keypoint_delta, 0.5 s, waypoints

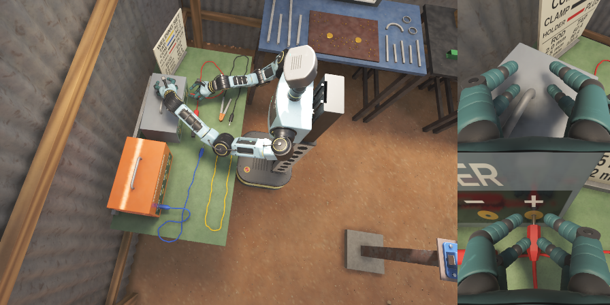R -140 1323 782, -77 63 8, 10 0 100, 26, tips 19 -21 131, 19 21 131, -19 12 129, -19 -12 129. L -279 1197 757, -35 53 78, 91 0 41, 40, tips 19 28 131, 19 -28 131, -19 -28 131, -19 28 131. Base. Camera 2204, 5 95 31, 100 -5 0

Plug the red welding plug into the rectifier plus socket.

R489504501500500501500500501t500500500i500500500m500480489r500520489 L499501500505499502497499498t500500500i500500500m500499500r500500500
